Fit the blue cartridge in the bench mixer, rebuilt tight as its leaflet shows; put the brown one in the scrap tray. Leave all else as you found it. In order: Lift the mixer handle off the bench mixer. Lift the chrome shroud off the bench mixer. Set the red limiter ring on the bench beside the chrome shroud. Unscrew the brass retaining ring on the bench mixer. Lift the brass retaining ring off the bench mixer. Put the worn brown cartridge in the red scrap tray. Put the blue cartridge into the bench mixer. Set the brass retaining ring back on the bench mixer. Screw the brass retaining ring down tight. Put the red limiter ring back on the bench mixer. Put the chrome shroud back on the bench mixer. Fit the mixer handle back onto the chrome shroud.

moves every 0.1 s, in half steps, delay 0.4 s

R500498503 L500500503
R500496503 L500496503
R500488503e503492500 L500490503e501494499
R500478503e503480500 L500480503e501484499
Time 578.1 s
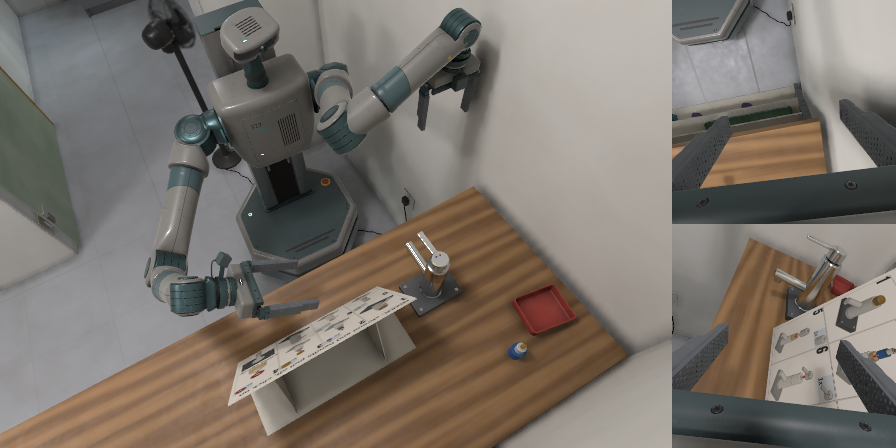C560 R466728343584547528544472414128e363753367 L559714457501600500590499543128e490686428

R500466503e503468500 L500468503e501472499
R502456504e503458500 L502458504e501462499
R500446503e506450500 L500448503e503454500
R500436503e507442498 L500438503e504448501
R500436503e507442498 L500438503e504448501
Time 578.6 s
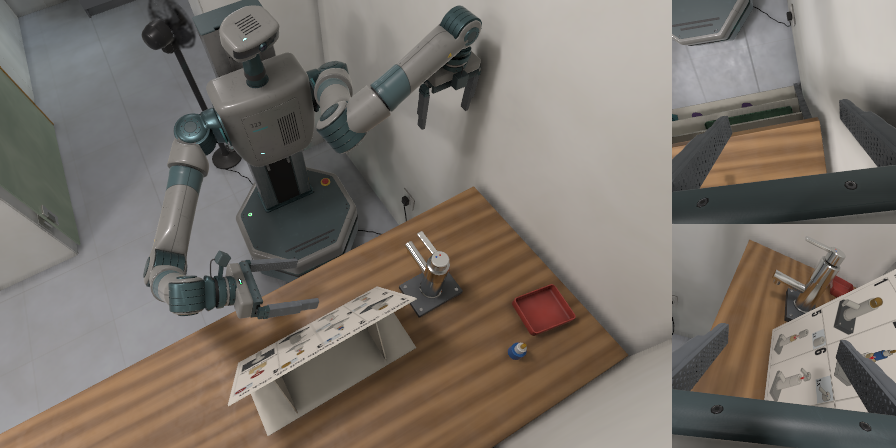C560 R466726343584547528544472414128e363752367 L559712457501600501590499543128e490685428

R502442504e504446498 L502442504e503450500
R502446504e504448498 L502448504e503452500
R500450503e503452500 L501452501e503456497
R500448503e503450500 L501450501e503454497
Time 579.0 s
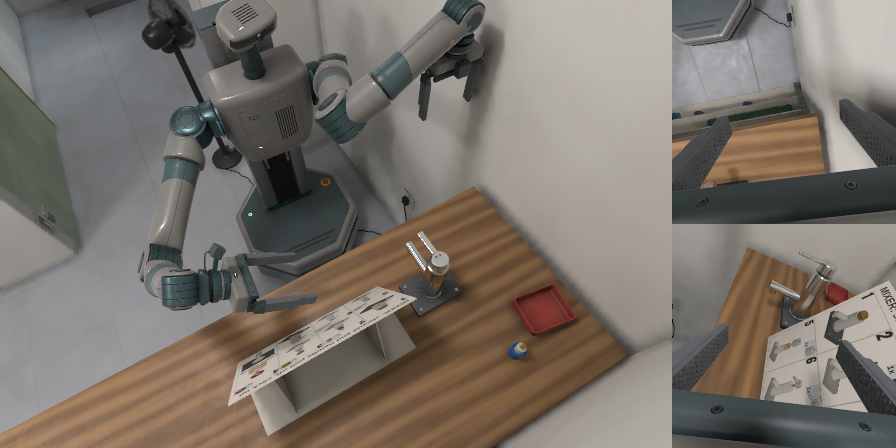C560 R466717343584547528544472414128e363744367 L559703457501600501590499543128e490677428

R500446503e503448500 L500446503e503452497
R500444503e506446500 L500444503e501448499
R500442503e506444500 L500442503e501448499
R500444503e506446500 L500446503e501448499
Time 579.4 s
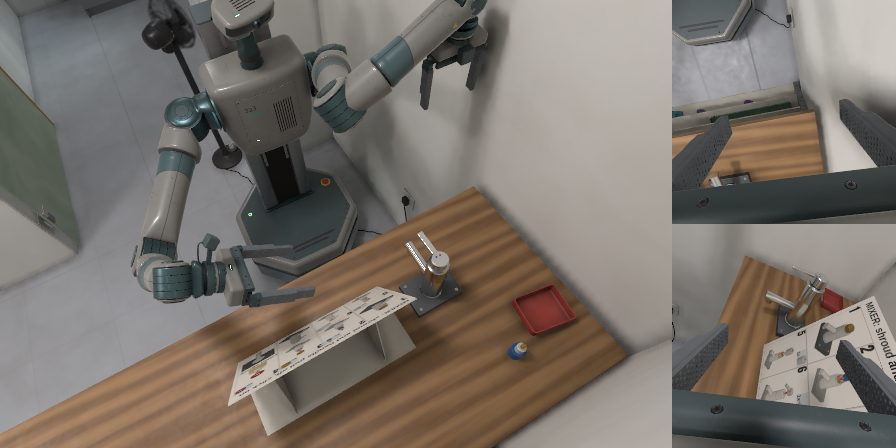C560 R466708343584547528544472414128e363735366 L559694457501600501590499543128e490668428

R503444503e504446498 L500446503e501450499
R502446504e504448498 L502448504e501452499
R502448504e503448500 L502448504e501454499
R500448503e503450500 L502450504e503454497
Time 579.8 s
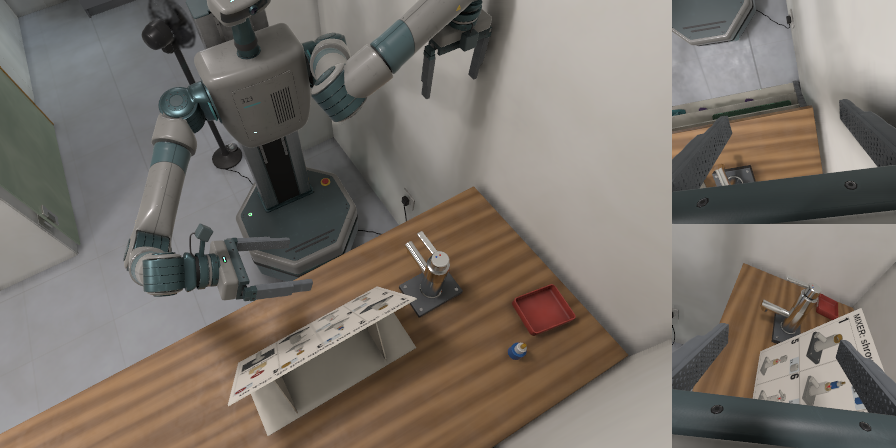C560 R466699343584547528544472414128e363726367 L559685457501600501590499543128e490659428

R500448503e503448500 L500448503e503452497
R500442503e506446500 L500444503e501450499
R500444503e506448500 L500446503e501450499
R500446503e506448500 L500448503e501452499
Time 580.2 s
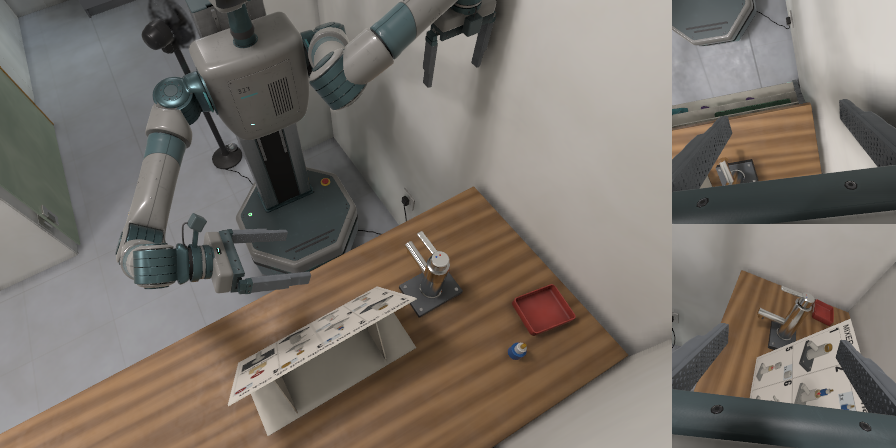C560 R466690343584547528544472414128e363717367 L559676457501600501590499543128e490650428

R500446503e504448498 L500448503e501452499
R502448504e503448500 L500448503e503454497
R500444503e503446500 L502446504e503452497
R502444504e504446498 L502446504e503450497
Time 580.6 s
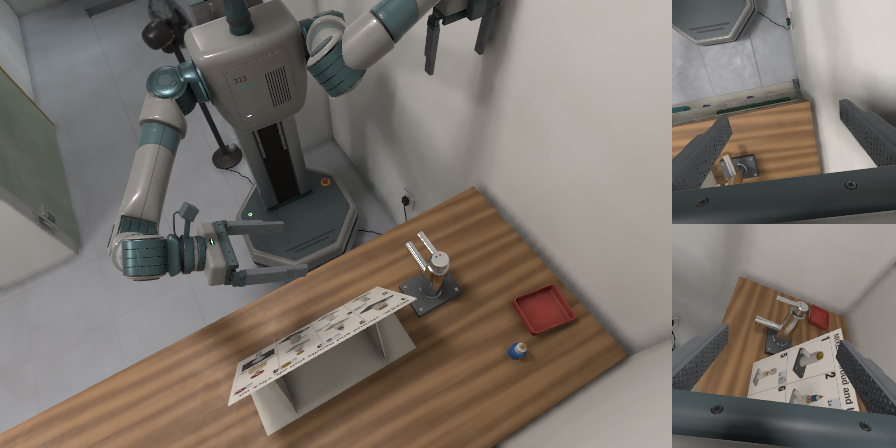C560 R466681343584547528544472414128e363708367 L559667457501600501590499543128e490641428

R500442503e506446500 L502446504e501448499
R502448504e503448500 L500448503e501452499
R500454503e503454500 L500456503e501456496
R500466503e501464501 L500466503e500466494
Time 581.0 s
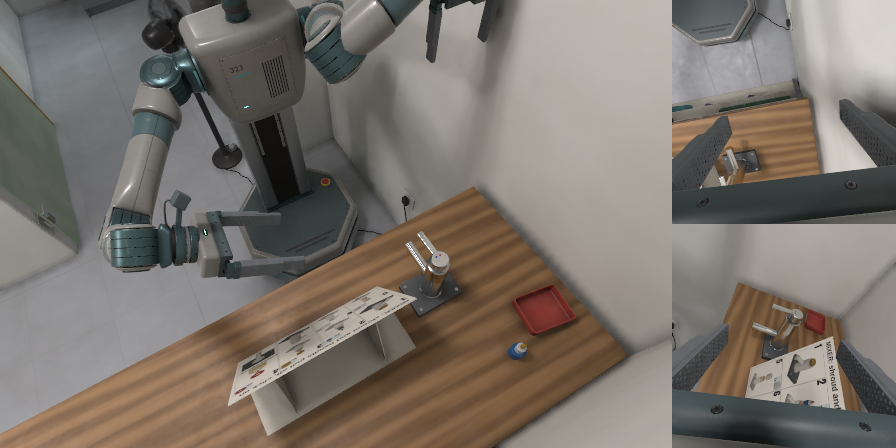C560 R466672343584547528544472414128e363699367 L559658457501600501590499543128e490632428

R500476503 L500478503
hold
L502496504
hold
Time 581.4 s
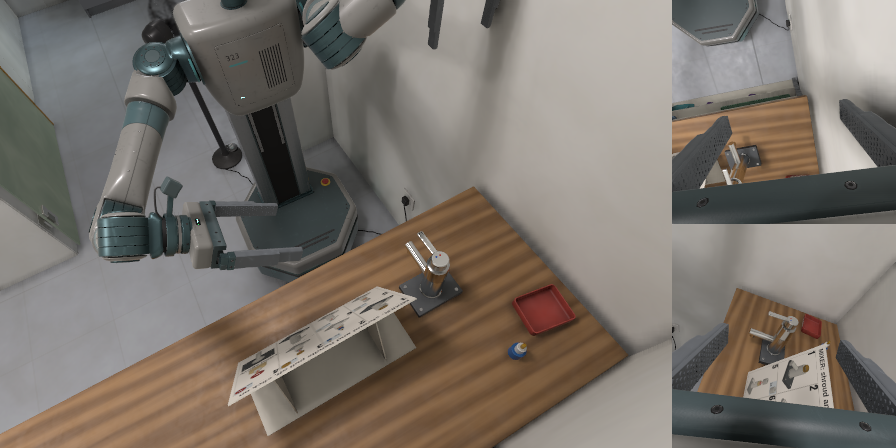C560 R466664343584547528544472414128e363690367 L559650457501600501590499543128e490623428

hold
hold
E501501
E510513
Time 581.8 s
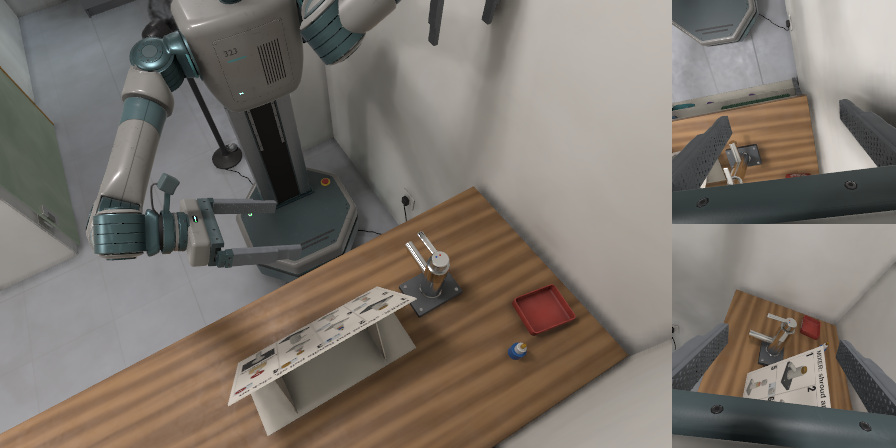C560 R466662343584547528544472414128e362687367 L559648457501600501590499543128e490620427

E526537
E541558
E545563
E533547
hold
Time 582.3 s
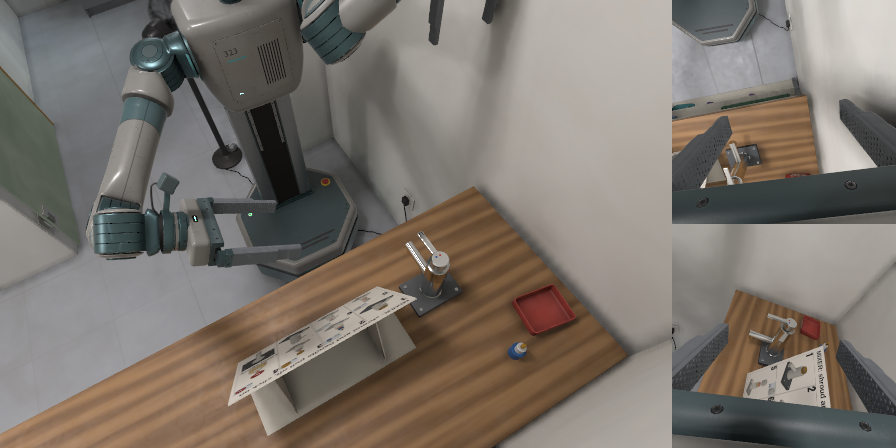C560 R466662343584547528544472414128e363687367 L559648457501600501590499543128e490620428

hold
hold
hold
hold
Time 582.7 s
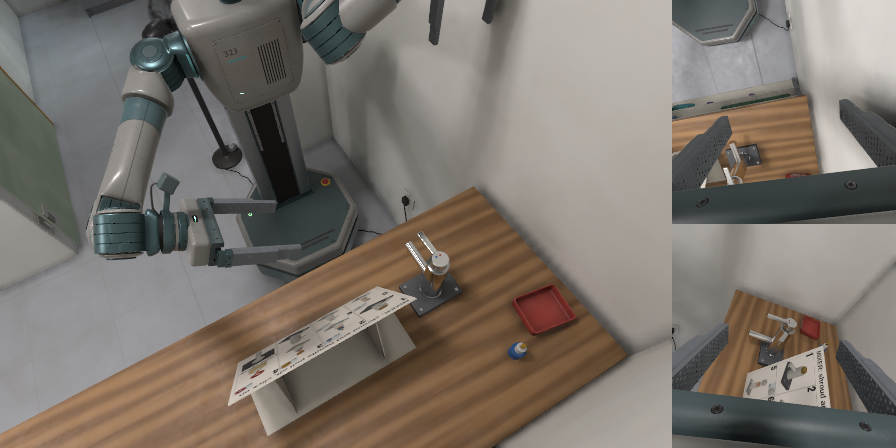C560 R466662343584547528544472414128e363687367 L559648457501600501590499543128e490620428

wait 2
B503495502
B508487505
B513477508
B519467511
B524459514
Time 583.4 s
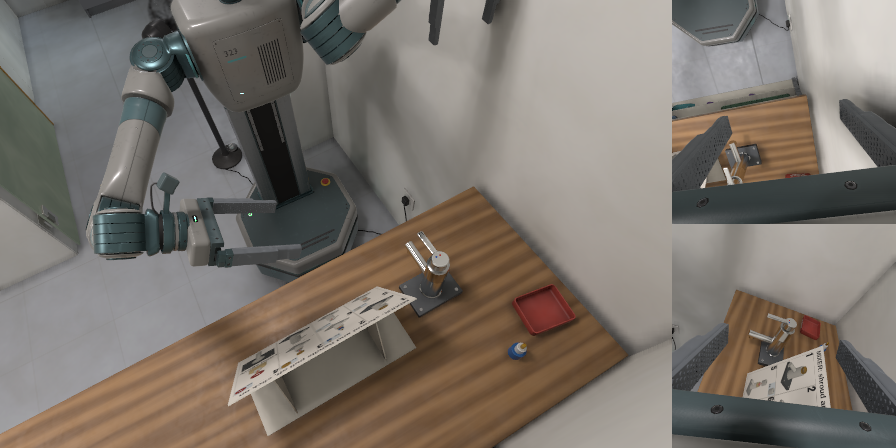C560 R466662343584547528544472414128e363687367 L559648457501600501590499543128e490620428

B528452516
B531447518
B534442520
B535440521
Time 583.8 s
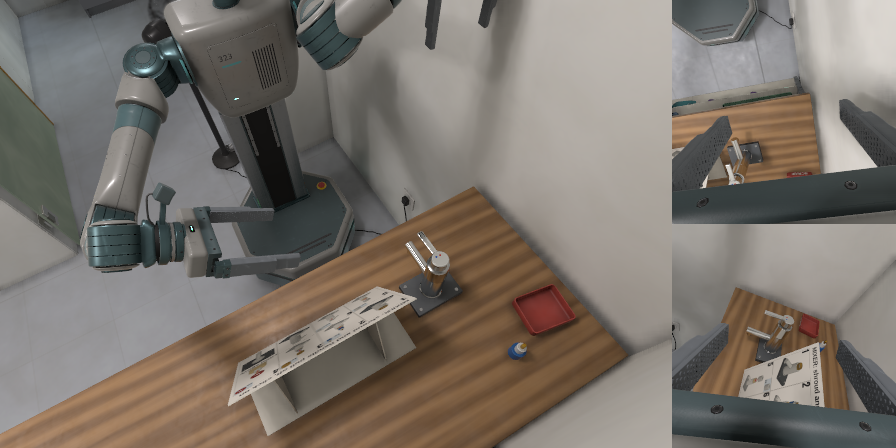C560 R465662337583547529545472415128e360687358 L555648453500600500589500545128e487620421

B536440521
B535441520
B534443520
B531447519
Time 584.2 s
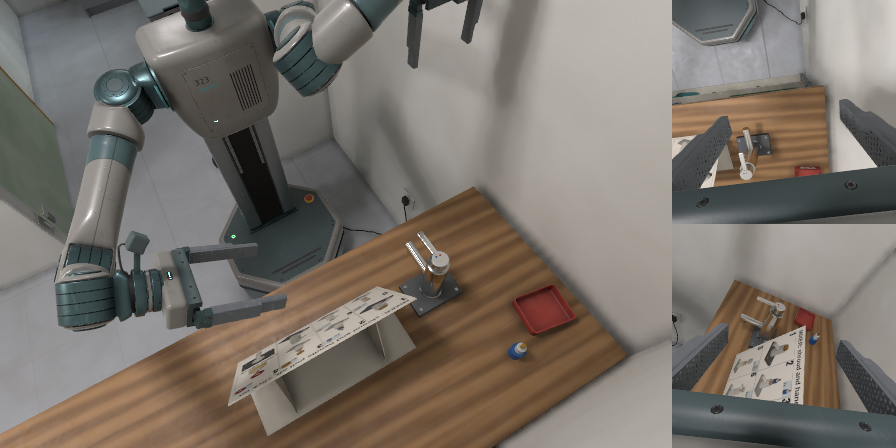C560 R460662318582547534550472418128e355687334 L544648438501600501587499550128e478620404

B528453516
B523460513
B518468511
B513477508
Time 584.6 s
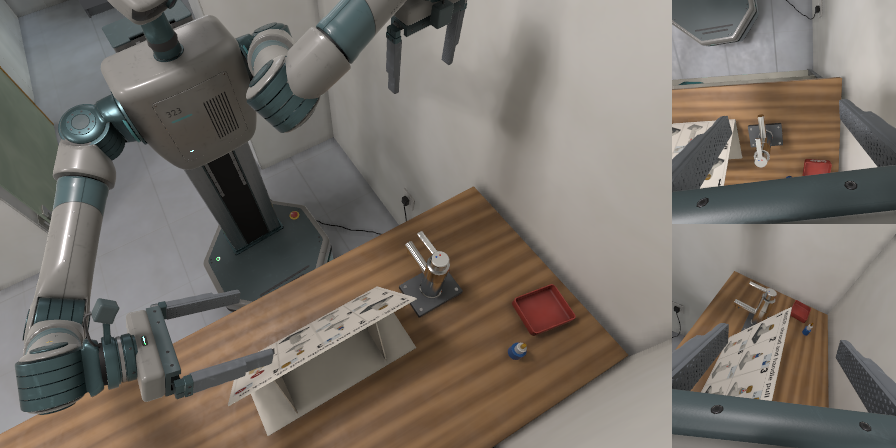C560 R455662296580547538555472421128e350687306 L532648421501600501584499555128e468620383

B507487505
hold
hold
hold
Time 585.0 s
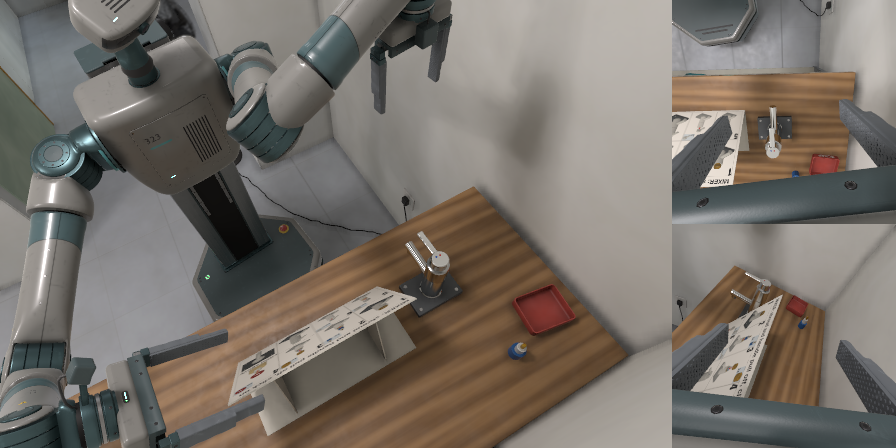C560 R453662281578547542558473423128e347687287 L525648409501600501581499558128e463620369

hold
hold
hold
hold
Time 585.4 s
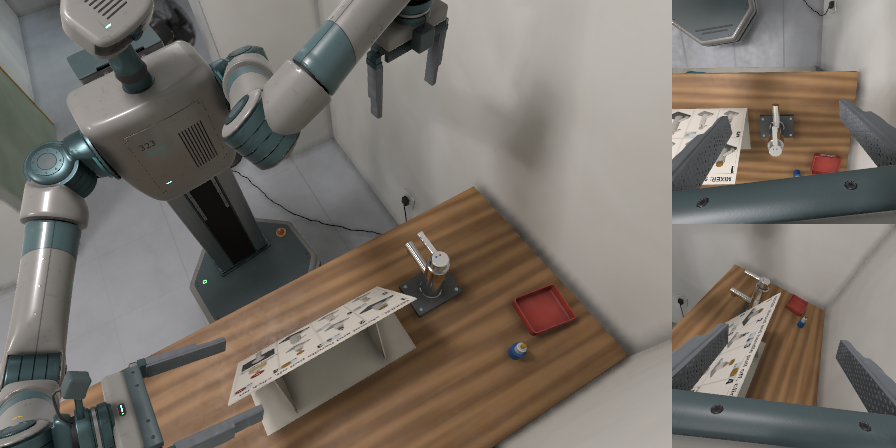C560 R453662279577547542559472424128e347687283 L524648408500600501581499559128e462620366

hold
hold
hold
hold
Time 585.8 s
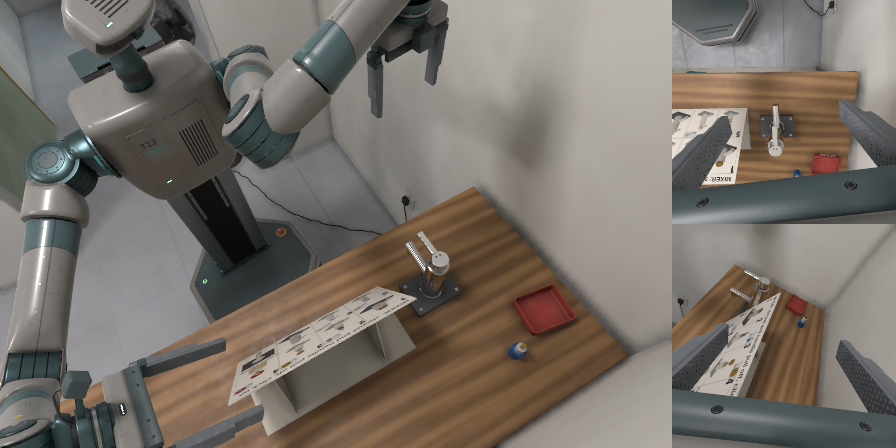C560 R453662279578547542558472424128e347687283 L524648407501600501581499559128e462620366

L516492519517498494500
L536484538539496488500
L562470564564494481500
L578460580583492474500
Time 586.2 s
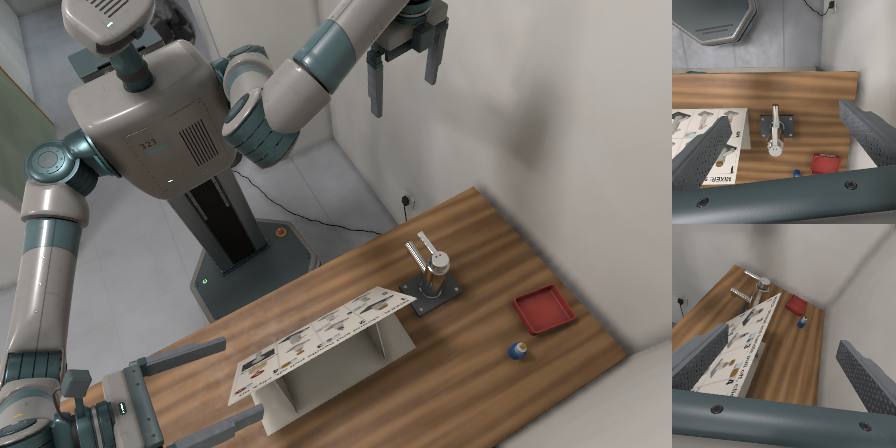C560 R453662279577547542558472424128e347687283 L524648408501600501581499559128e462620366

L588450586594490470500e535604472
L592440585601490469500e543626475
L587430571604492472500e571662486
L584420555608496475500e587688501
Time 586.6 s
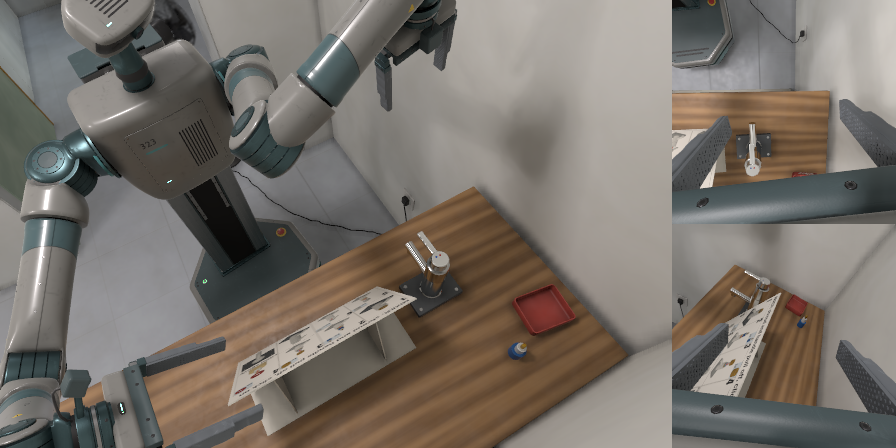C560 R453662279578547542558472424128e347687283 L530645414507597524578479558128e463625364

L576412530608498479500e586686512
L570406507609498483500e572674525
L556404487609494488500e563656534
L540412472610490494500
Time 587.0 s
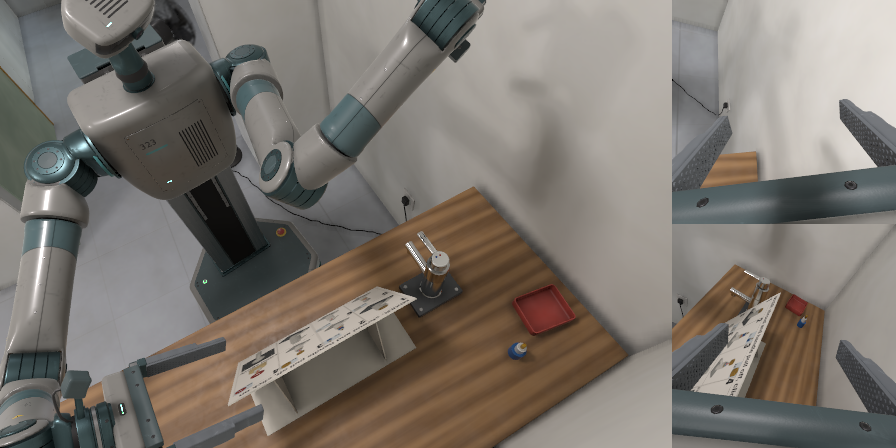C560 R453662279578547542558472424128e347687283 L545634427519565574569438538128e471644361

L523422456607480497500
L507432446606472500500
L488442437601460498500
L467452431598452495500
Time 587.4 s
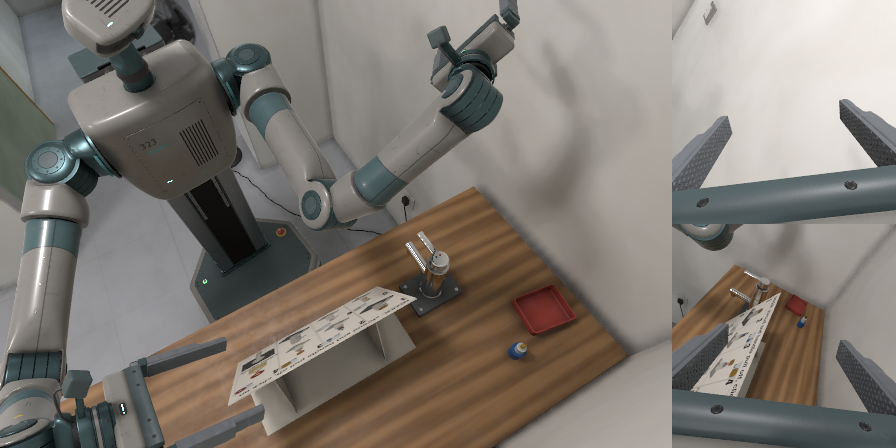C560 R453662279577547542558472424128e347687283 L556619428520507598562422493128e484673364

L446460424592444489500
L431468416589438482500
L419478406585434475500
L412492396582432467500e579564646
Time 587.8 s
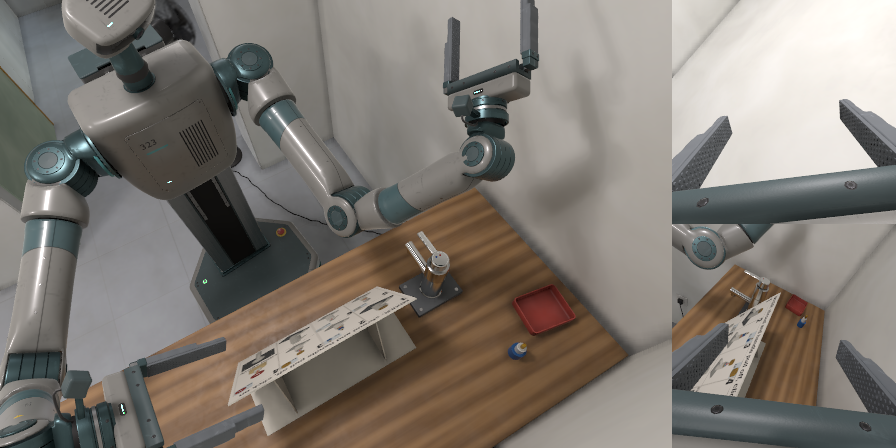C560 R453662279577547542558472424128e347687283 L557608418504450586566437460128e494697375

L409508388578430460500e577542647
L409524384575432453500e578522649
L412542380574434447500e577502652
L418558380572436441500
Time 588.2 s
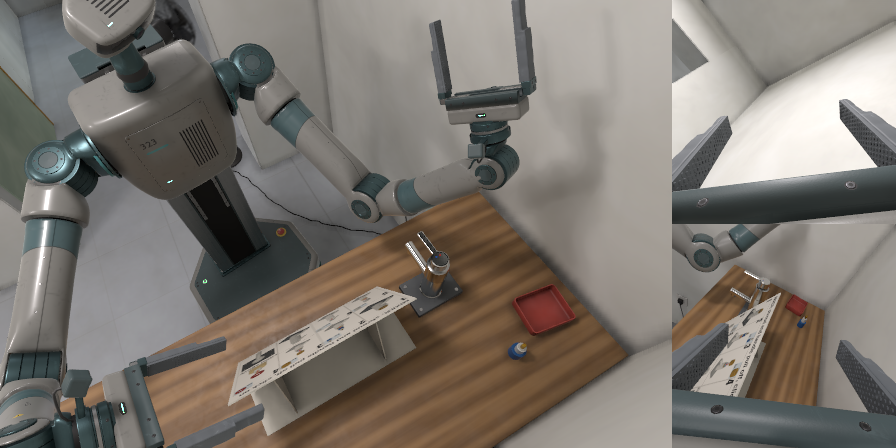C560 R453662279577547542558472424128e347687283 L546603403473416547576452457128e506716395

L426574382569438436500
L436590389567442432500
L448604396566444429500
L460616406564448425500e559414618
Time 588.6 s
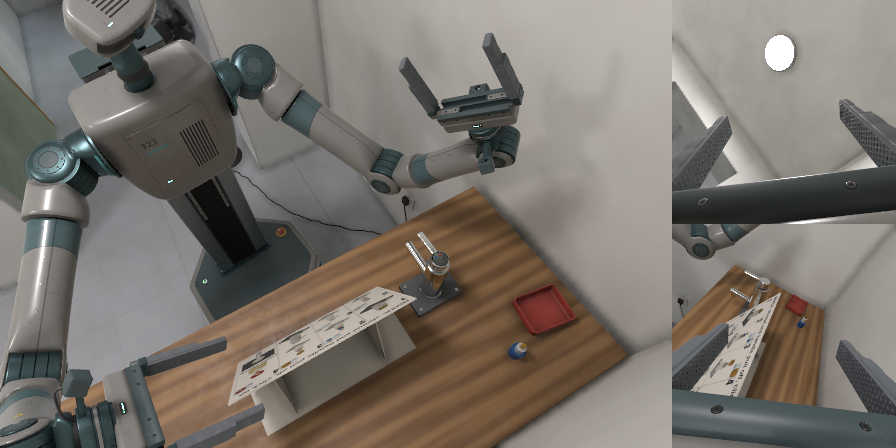C560 R453662279577547542558472424128e347687283 L532607383443418492579449466128e518722420

L473624420561450420500e551402602
L485628432560454416500e543396581
L497630448557460411500e537392562
L508630461556464409500e531394541
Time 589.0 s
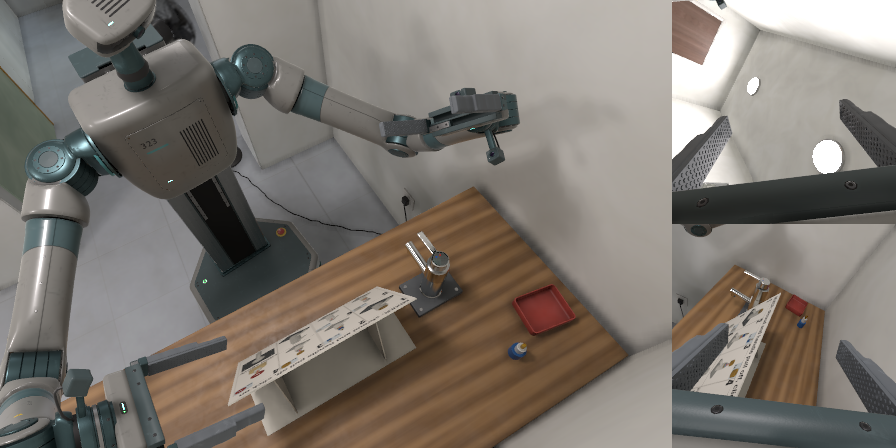C560 R453662279577547542558472424128e347687283 L522622363429455445567434467128e530714444

L518628473553470406500e524402517
L528626484551476402500e518414496
L537622493548484402500
L543618502547492400500
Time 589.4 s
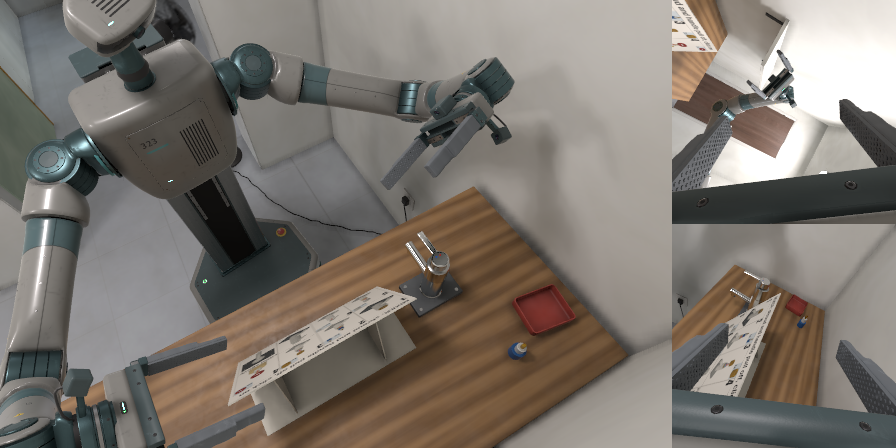C560 R454662279577547542558472424128e347687283 L520644352439511422541420456128e537698459

L546618509546502402500
L549618514546512402500
L550624521545522408500
L551626527543530413500
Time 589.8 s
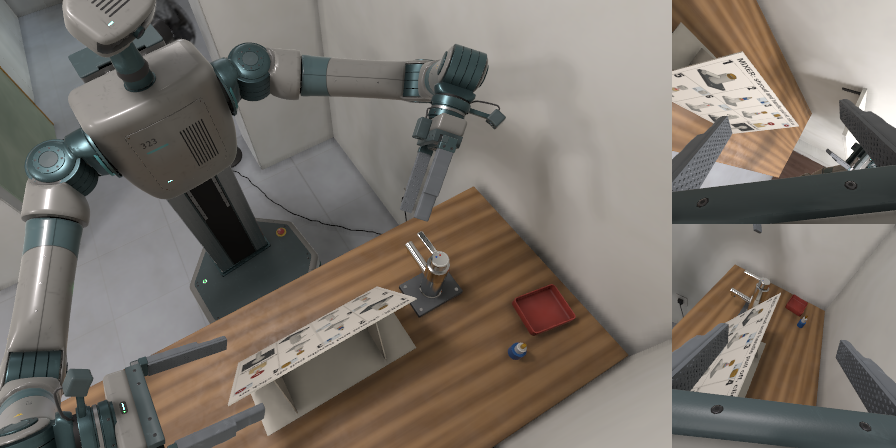C560 R453662279577547542558472424128e347687283 L525666348470561427503424436128e541684461

L548626530542536422500
L543620530541538432500
L534598526533532449500
L525572519524524462500
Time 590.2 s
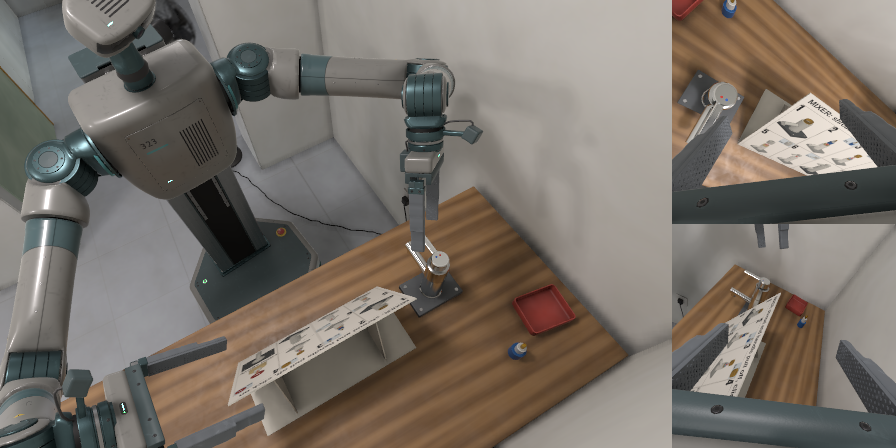C560 R453662279577547542558472424128e347687283 L533688350507585447461454420128e542678456

L512540512514514478500
hold
hold
hold
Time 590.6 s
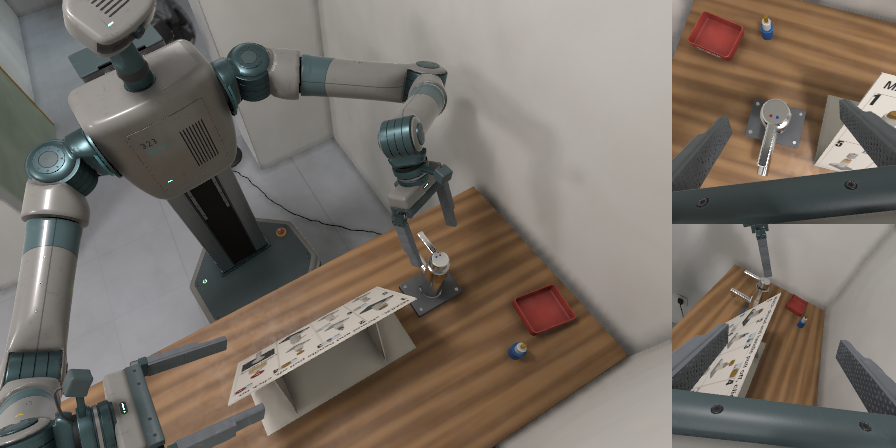C560 R453662279577547542559472424128e347687283 L541707355531587463434492425128e541681455

hold
hold
hold
L496496502
hold
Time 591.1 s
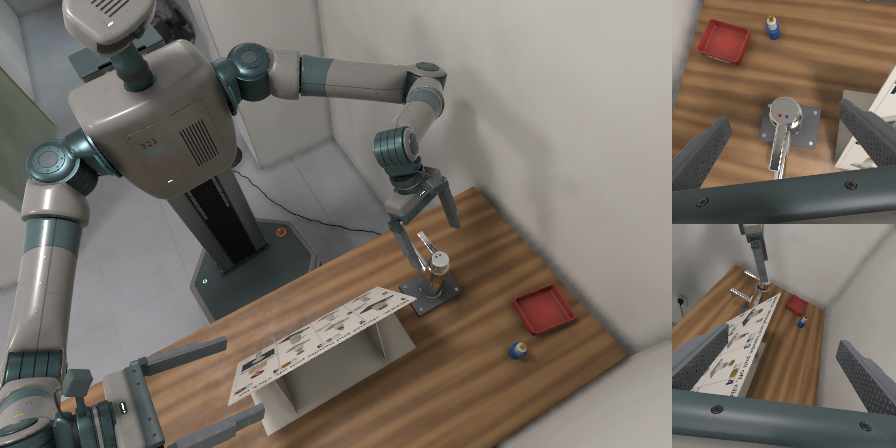C560 R453662279577547542558472424128e347687283 L542711356536587465430500428128e541682456

hold
L510512493500500500460
L521532483500500500460
L525556479500500500460
L522568481500500500476
L512564488
L505552496
L497528499
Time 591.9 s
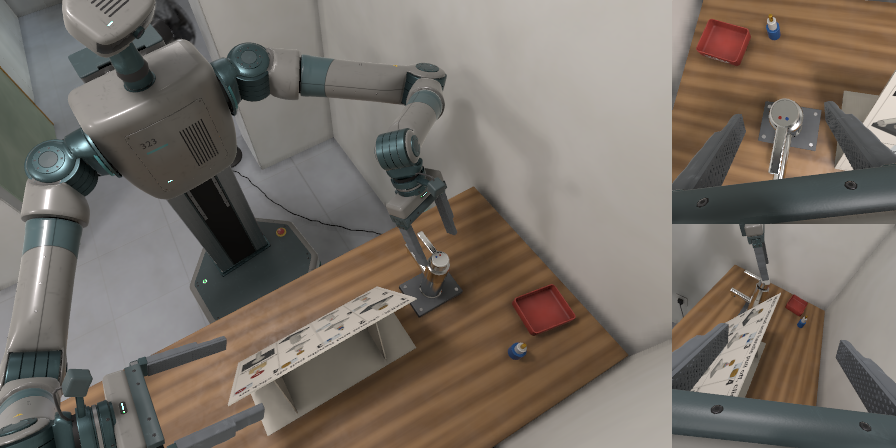C560 R453662279577547542558472424128e347687283 L543713355536587465430500428088e541683455

L496512502
hold
hold
L498498501500500500460
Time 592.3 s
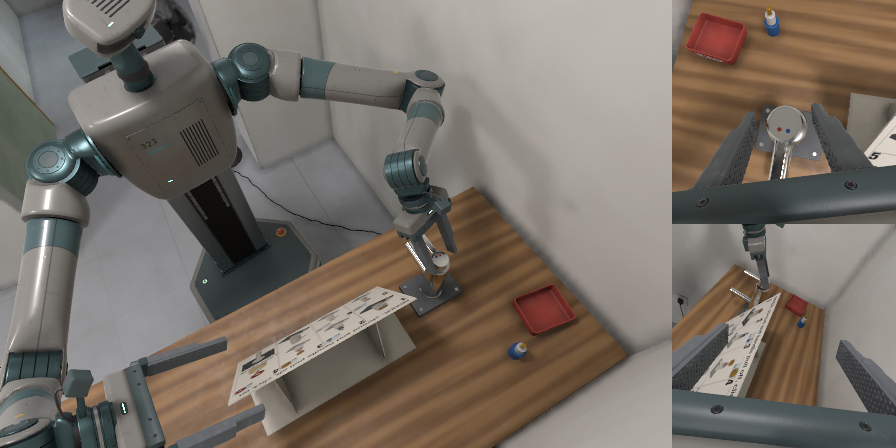C560 R454662279577547542558472424128e347687283 L547724352535587466430500428064e540688455

L498498501500500500460
L498498501500500500460
L498498501499500498490
L498498501499500498490
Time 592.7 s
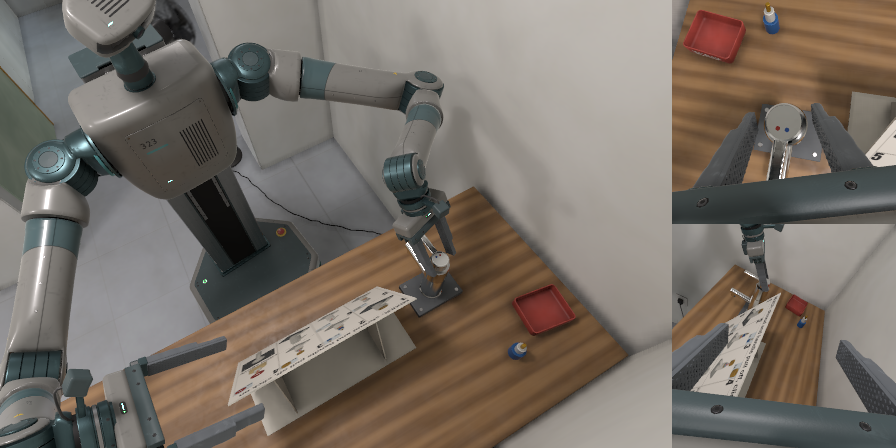C560 R453662279577547542558472424128e347687283 L546726352536587465430500428064e540689456

L498498501500500500490
L498498501500500500500
hold
hold
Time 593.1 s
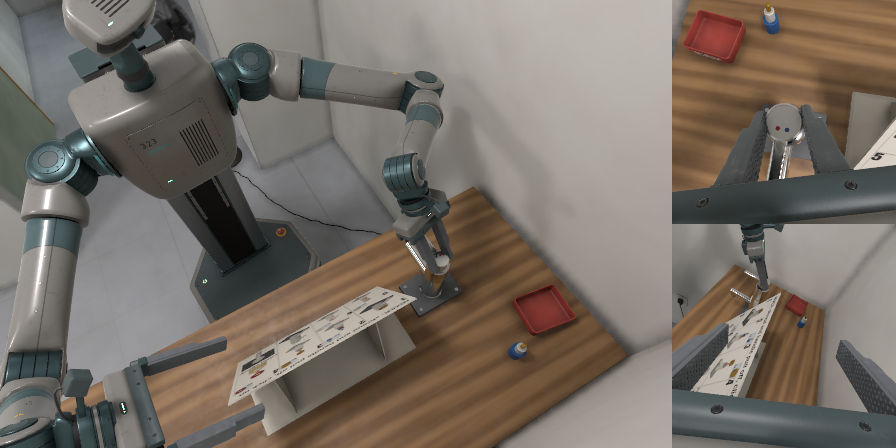C560 R453662279577547542558472424128e347687283 L546726352536587465430500428040e540689456

hold
hold
L498484501
L498470501
L498454501
L498452501
L499464503
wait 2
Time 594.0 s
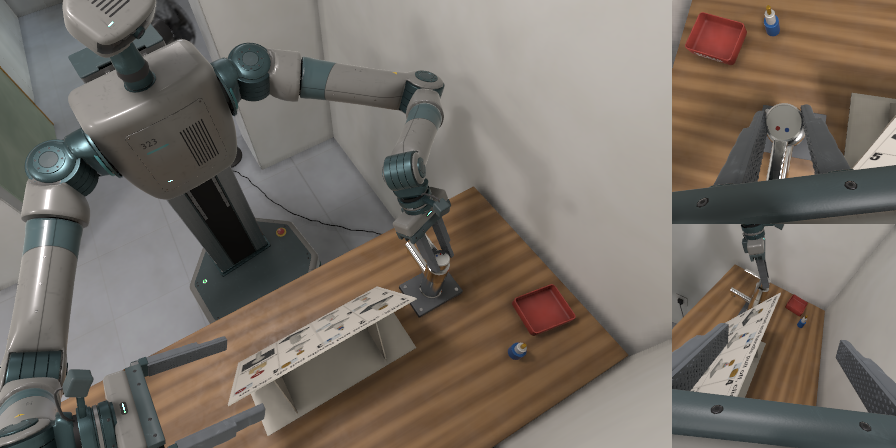C560 R454662279577547542558472424128e347687283 L546723352536587465430500428040e540688455

hold
L475496512500502500500
L449498524500506500500e502496513
L417500540500510500500
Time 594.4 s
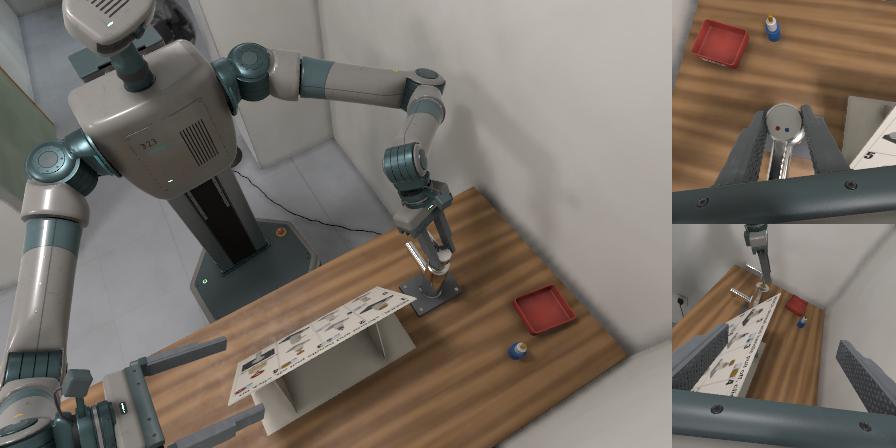C560 R453662279577547542558472424128e347687283 L546718352536587465430500428040e540686454

L396504552500514500500
L383520556500518500500
L383540556501522502500
L398572547501524502500
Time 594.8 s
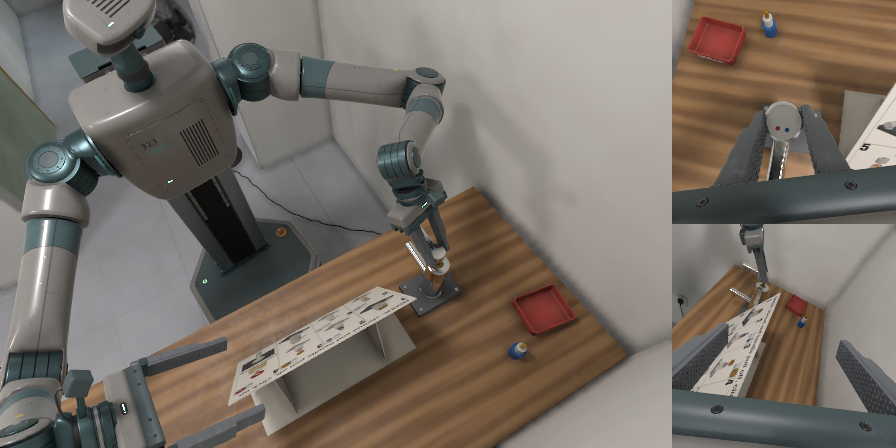C560 R454662279577547542559472424128e347687283 L542718354535586464429500430040e540686455

L419598539501524502500
L445620524501522502500
L467630514501520502500e482554542
L483636506500518500500e483546539
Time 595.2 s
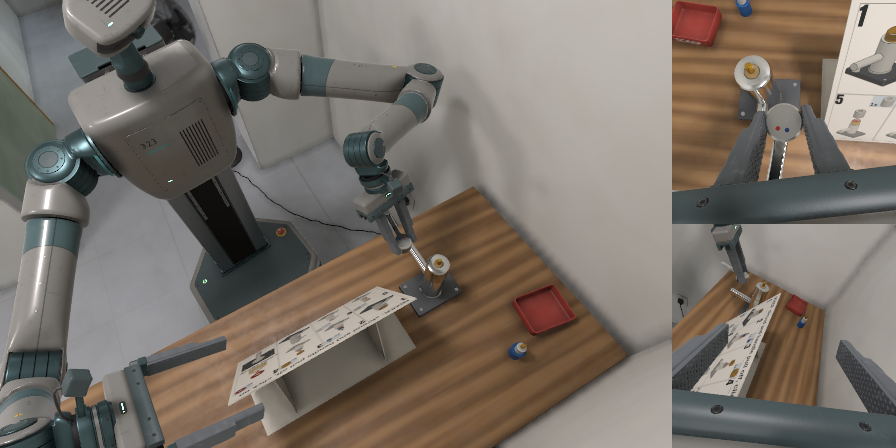C560 R453662279577547542558472424128e347687283 L523722363532586460422500437040e540687461

L491634504500518500500e482544535
L495624503500516500500
L496606502500514500500
L498582501
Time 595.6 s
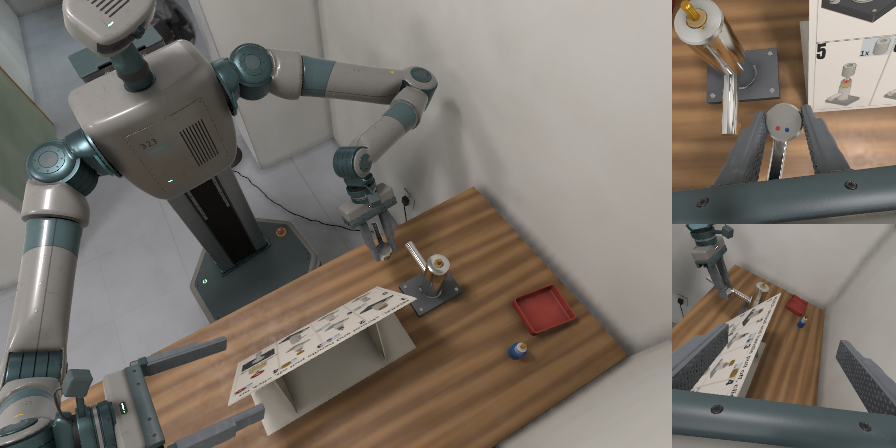C560 R453662279577547542558472424128e347687283 L514743367526587457415500448040e538696468

L498558501
L498532501
L496514502500500500523
hold
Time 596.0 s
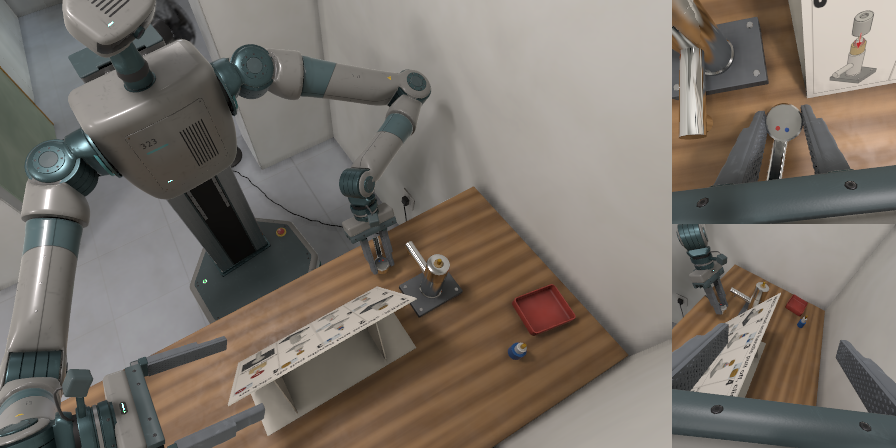C560 R453662279577547542558472424128e347687283 L513764367522587456410500456040e535703473

hold
hold
hold
hold
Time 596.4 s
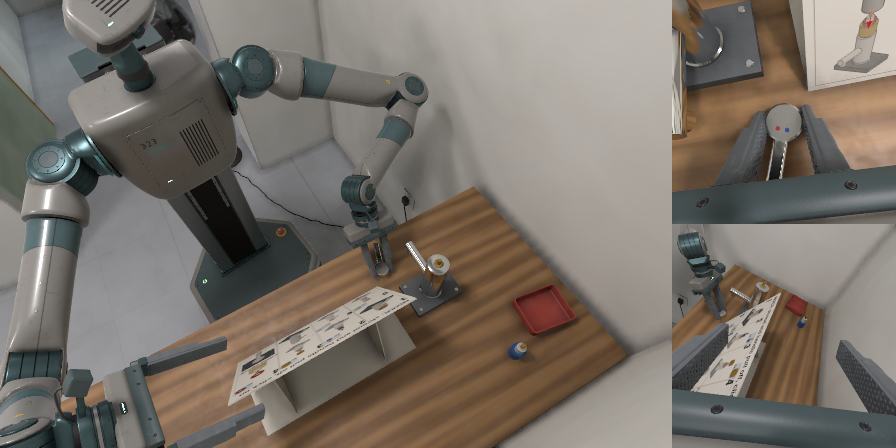C560 R453662279577547542558472424128e347687283 L513770367522587455410500457056e533706474

L500476500
L500448500499500498514
L501412502499496498500
L499390503500490500500e520456482
L499372503500486500500
L501366502500484500500
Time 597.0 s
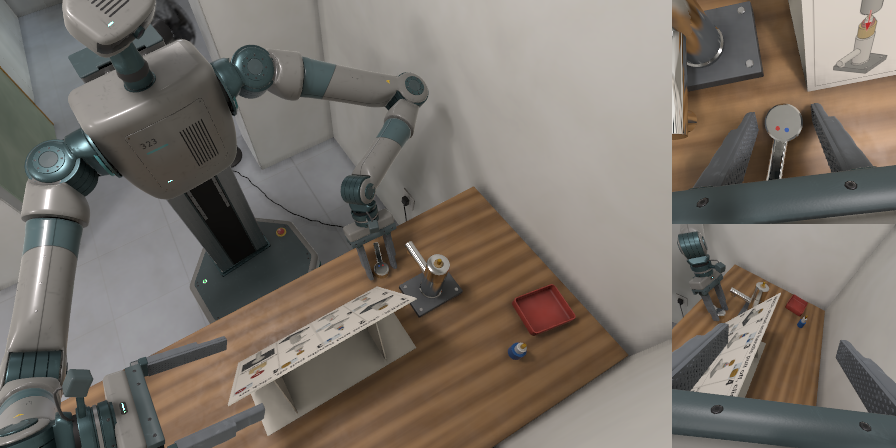C560 R453662279577547542558472424128e347687283 L513768367522587455410500457063e534706474

L506364499500482500500
L517366494500480500500
L539376484500478500500
L562392472500478500500e512450452
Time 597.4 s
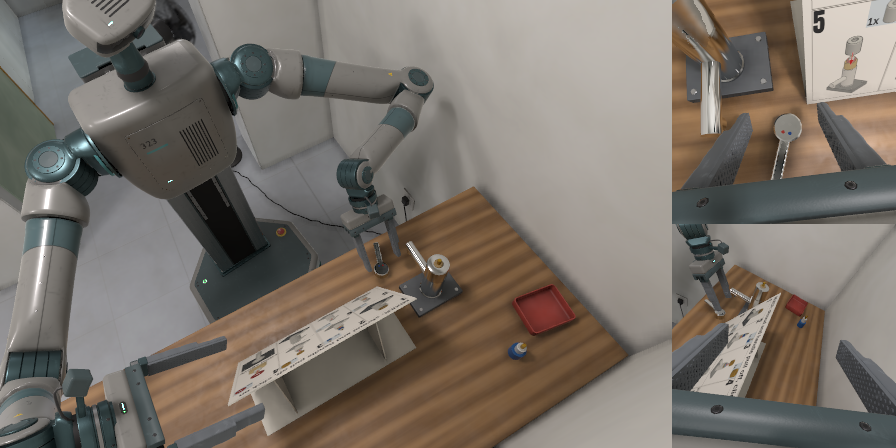C560 R453662279577547542558472424128e347687283 L514749367524586456412500452077e536700472

L587420460500478500500
L604444453500478500500
L611470449500480500500
L609484450500482500500
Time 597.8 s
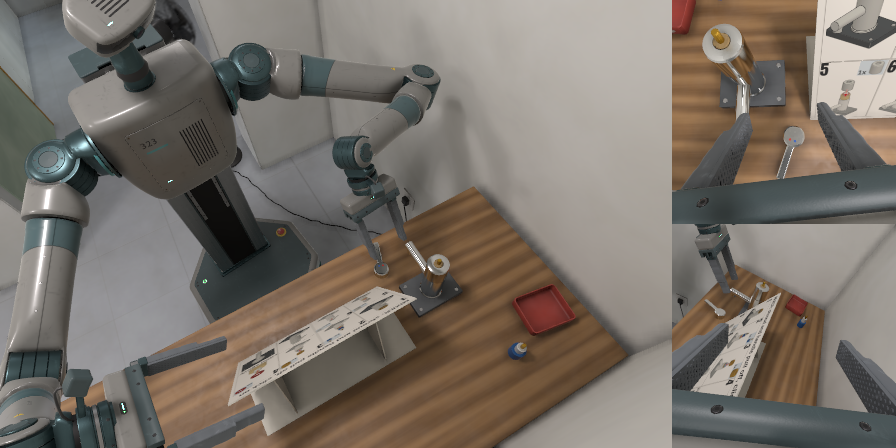C560 R453662279577547542558472424128e347687283 L518728365529586459419500442077e539692465

L589494459499486498500
L566498471
L537498485498494496500
L516500492
